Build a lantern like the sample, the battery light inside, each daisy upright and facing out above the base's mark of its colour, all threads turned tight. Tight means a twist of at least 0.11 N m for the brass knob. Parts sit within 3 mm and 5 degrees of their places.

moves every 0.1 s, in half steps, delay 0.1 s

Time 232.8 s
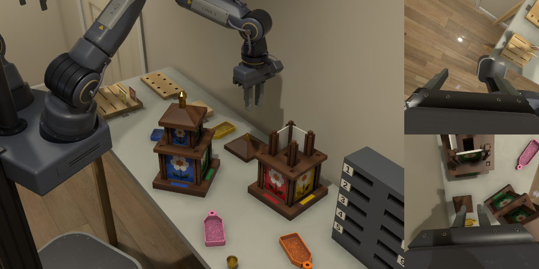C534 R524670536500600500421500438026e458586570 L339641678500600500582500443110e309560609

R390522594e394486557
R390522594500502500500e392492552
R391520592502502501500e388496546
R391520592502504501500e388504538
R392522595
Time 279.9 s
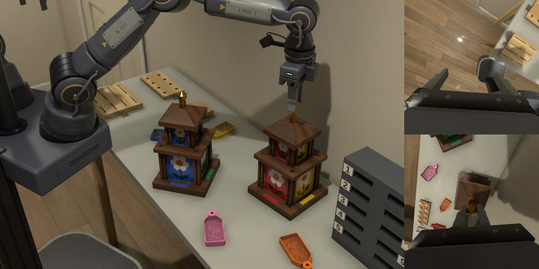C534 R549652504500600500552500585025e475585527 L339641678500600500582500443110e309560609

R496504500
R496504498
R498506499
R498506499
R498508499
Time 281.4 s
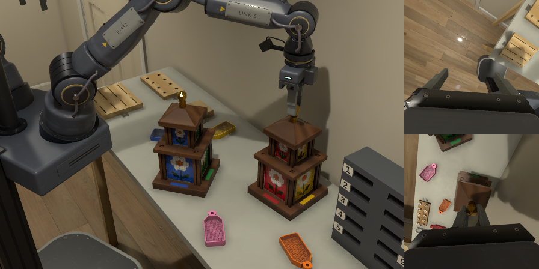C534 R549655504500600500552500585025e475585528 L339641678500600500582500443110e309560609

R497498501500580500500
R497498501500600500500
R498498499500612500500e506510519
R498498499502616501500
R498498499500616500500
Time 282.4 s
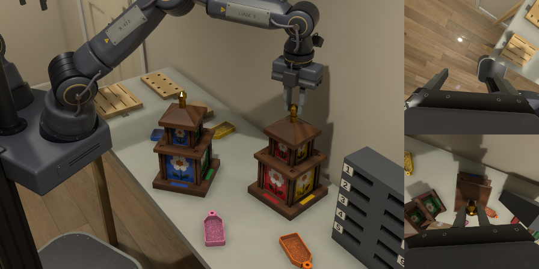C534 R549655504500600500570500429025e477589535 L339641678500600500582500443110e309560609

R498498499500618500500
R498498499501616498500
R498498499501614498500
R498498499500614500500e507518517
R498498499500618500500
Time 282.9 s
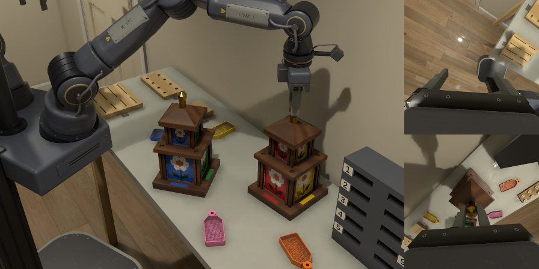C534 R549655504500600500486500401025e478591539 L339641678500600500582500443110e309560609

R498498499500616500500
R496498498500616500500e506516514
R496498498498614499500
R498498499498616499500
R498498499500616500500e506518510
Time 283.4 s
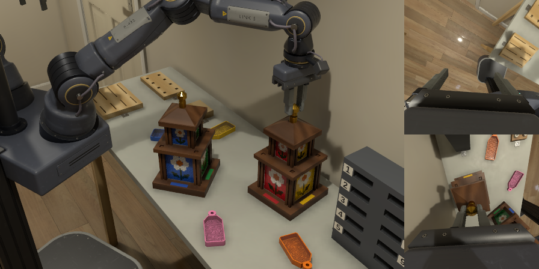C534 R549655504500600500408500460025e480596542 L339641678500600500582500443110e309560609

R498498499500614500500
R496500498498616499500
R496498498498614499500e505516512
R496498498500616500500
R498500499500614500500
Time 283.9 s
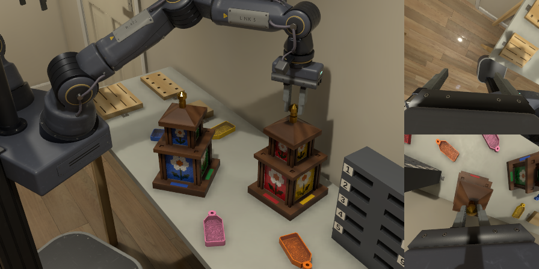C534 R549655504500600499418500558025e482599545 L339641678500600500582500443110e309560609

R498500499500612500500e503514506
R497498501500594500500
R498498499500568500500
R498498499500536500500
R496498498500514500500
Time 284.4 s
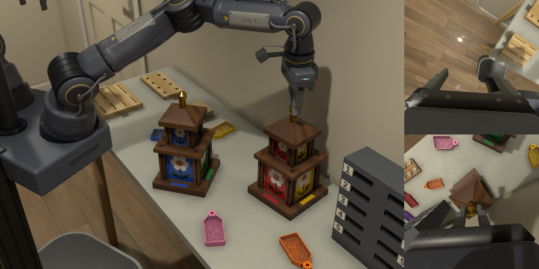C534 R549655504499600500490500600025e483602546 L339641678500600500582500443110e309560609

hold
hold
R498500499500500500510
R498500499500500500508
hold
hold
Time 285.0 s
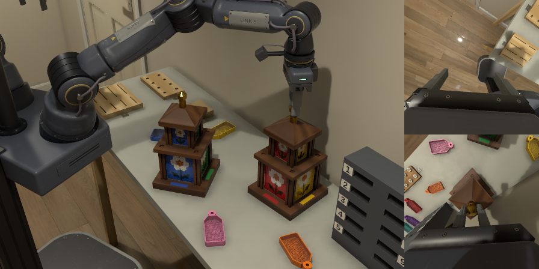C534 R549655504500600500496500600029e483602546 L339641678500600500582500443110e309560609

R498498499500496500500
R496498498500476500500e501502503
R496496498500450500500
R497498501500416500500
R497498501501390498500e495488497
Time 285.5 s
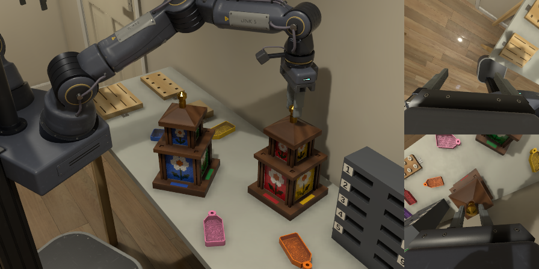C534 R549655504499600500474500596033e483602546 L339641678500600500582500443110e309560609

R498498499501378498500
R496498498500378500500
R498496499500374500500e496484491
R498498499500374500500
R498498499500376500500
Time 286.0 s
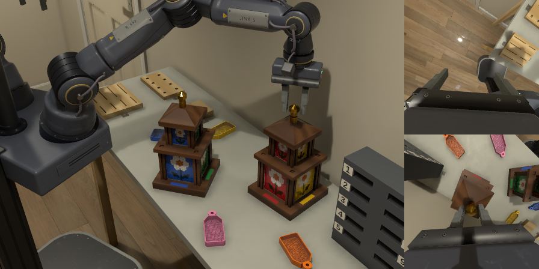C534 R549655504500600500403500523033e481598544 L339641678500600500582500443110e309560609

R496498498500378500500e494486490
R496498498500374500500
R498498499500376500500
R498498499500376500500e495486488
R498498499500376500500
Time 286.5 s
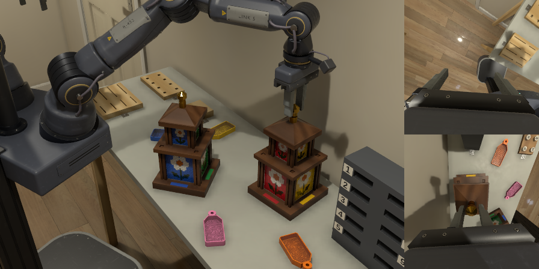C534 R549655504500600500435500424033e480594541 L339641678500600500582500443110e309560609

R498498499500376500500
R498498499500374500500e494488486
R498496499500378500500
R497498501500376500500
R498498499500378500500
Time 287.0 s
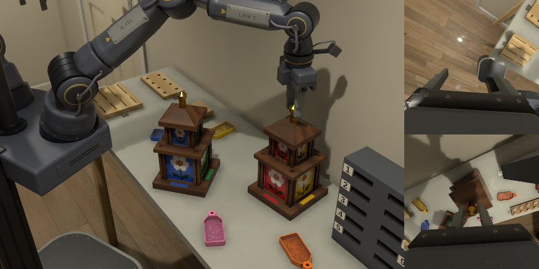C534 R549655504500600500546500411033e478590536 L339641678500600500582500443110e309560609

R496498498500374500500e494490486
R496498498500378500500
R496498500500376500500
R498498499501374498500
R498498499501378498500e494492486
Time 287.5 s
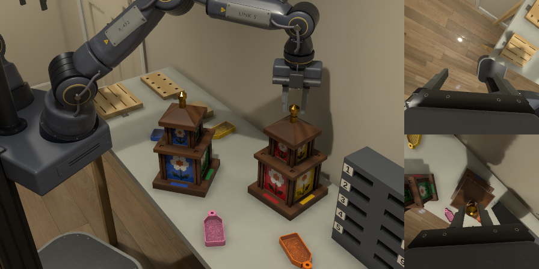C534 R549655504500600500599500489033e477588533 L339641678500600500582500443110e309560609

R498498499500398500500
R497498501500428500485
R496498498500460500500
hold
hold
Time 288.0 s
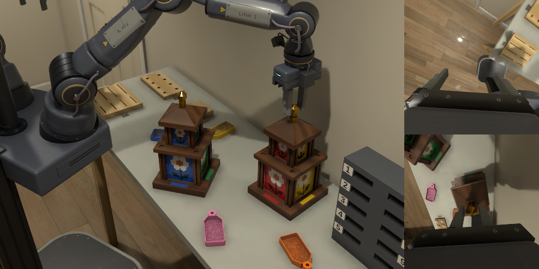C534 R549655504500600500585500553032e476586530 L339641678500600500582500443110e309560609

hold
hold
R498496499500504500500
R498496499500524500490
R498498499500550500500
R498498499499584497500
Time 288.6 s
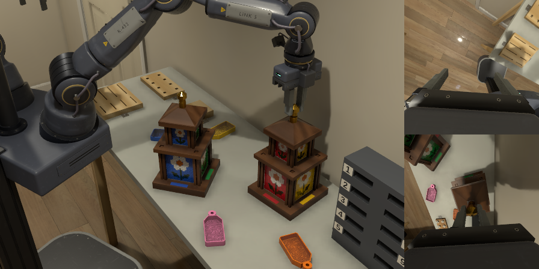C534 R549655504499600500590500544025e476587530 L339641678500600500582500443110e309560609

R498498499498608499500e504508522
R498498499500620500500
R498498499500624500500
R496498498500624500500e505512521
R496498498500622500500
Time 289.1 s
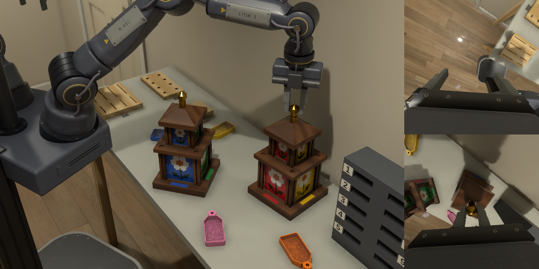C534 R549655504500600500591500459025e477588534 L339641678500600500582500443110e309560609

R497498501500622500500
R498498499500624500500e506516519
R498498499500626500500
R498498499500624500500
R496498498500624500500
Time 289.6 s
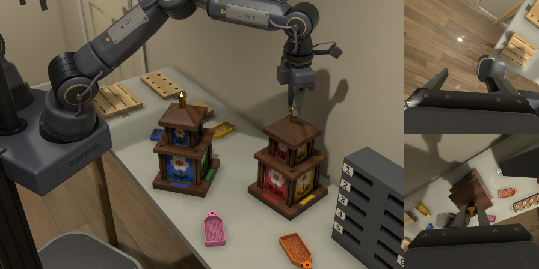C534 R549656504500600500496500400025e479592539 L339641678500600500582500443110e309560609

R496498498500624500500e509518518
R496498498500626500500
R497498501500624500500
R497498501500622500500e507518513
R498498499500626500500
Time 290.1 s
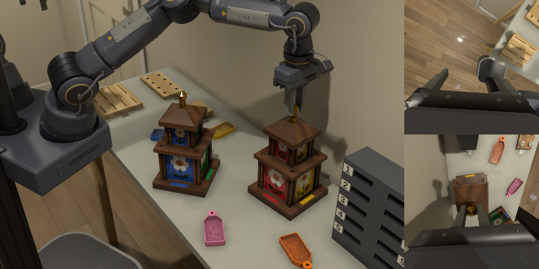C534 R549656504500600500410500457025e480596543 L339641678500600500582500443110e309560609

R498498499500624500500
R496498498500622500500e506518510
R496498498500622500500
R496498500500622500500
R498498499500626500500e505516507
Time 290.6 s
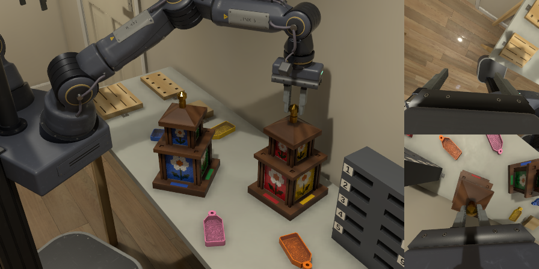C534 R549656504500600500414500551025e482600544 L339641678500600500582500443110e309560609

R498498499500620500500
R498498499501598498500
R496498498501574498500e503510508
R496498500500540500500
hold
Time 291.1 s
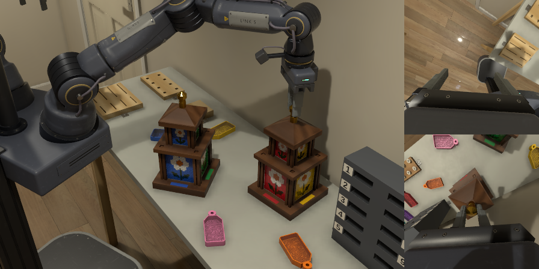C534 R549656504500600500494500600025e483603546 L339641678500600500582500443110e309560609

hold
R498498499
hold
R498498499500500500510
R498498499500500500508
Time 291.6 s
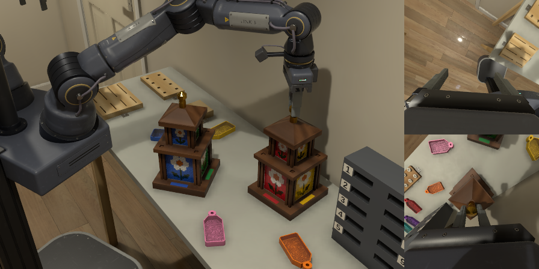C534 R549656504500600500496500600025e483603546 L339641678500600500582500443110e309560609

hold
hold
hold
hold
R496498500500496500500
R496498500500476500500
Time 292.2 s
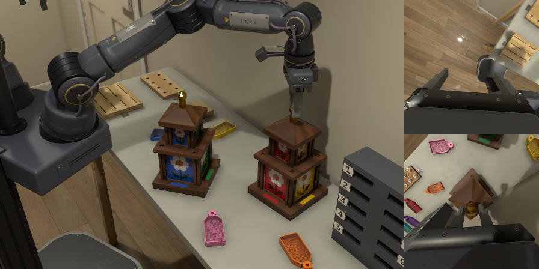C534 R549656504499600500496500600033e483603546 L339641678500600500582500443110e309560609

R498498499501450498500
R498498499501416498500
R498498499500390500500e496490495
R498498499500378500500
R498498499500378500500
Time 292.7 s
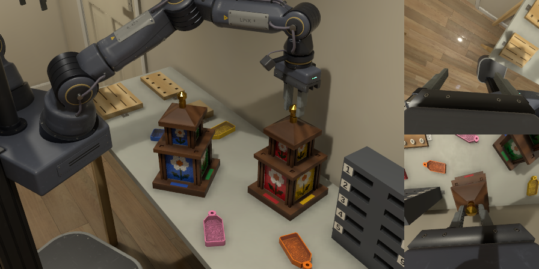C534 R549656504500600500436500577033e482601545 L339641678500600500582500443110e309560609

R496496498500378500500e495486493
R496498498500376500500
R498498499500376500500
R498498499500374500500e494484490
R498498499500374500500
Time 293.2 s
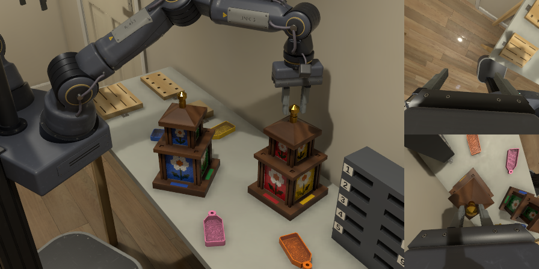C534 R549656504500600500402500481033e481597543 L339641678500600500582500443110e309560609

R498498499500374500500
R498496499500378500500e492486489
R498496499500378500500
R498498499500374500500
R496498498500378500500e495488488
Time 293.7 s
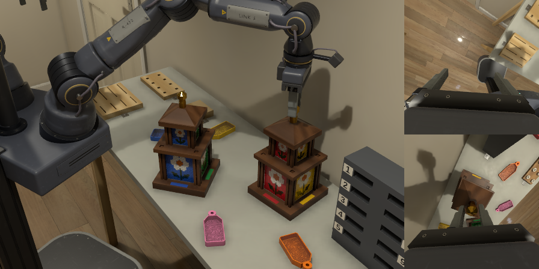C534 R549656504500600500473500404033e479593540 L339641678500600500582500443110e309560609

R496498498500376500500
R497500501500378500500
R498498499500374500500
R498498499500374500500e494490486
R496498498500378500500
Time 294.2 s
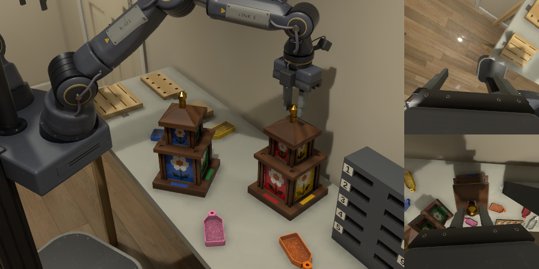C534 R549656504500600500573500432033e477589535 L339641678500600500582500443110e309560609

R498498499500376500500
R498496499500378500500
R498498499500380500500e496494487
R496498498500402500500
R496498500500426500485
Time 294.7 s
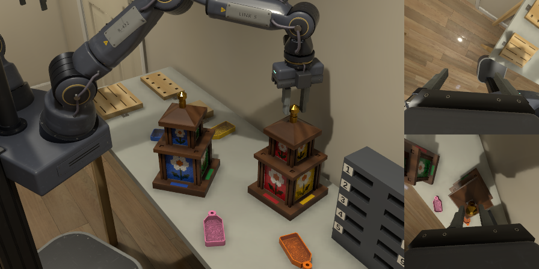C534 R549656504500600500595500530033e476587531 L339641678500600500582500443110e309560609

R496498498501460498500
R498498499501486498500
R498498499500498500500
hold
hold
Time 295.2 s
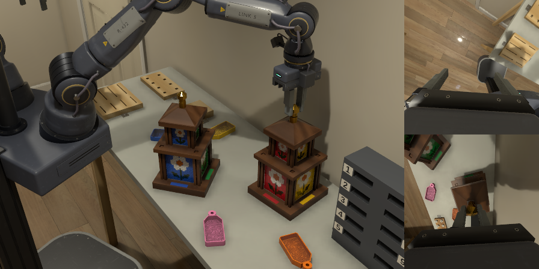C534 R549656504500600500585500553025e476586530 L339641678500600500582500443110e309560609

R498498499500504500500
R498498499500524500500
R496498498500552500490
R496498500500584500500
R498498499500608500500e507512522
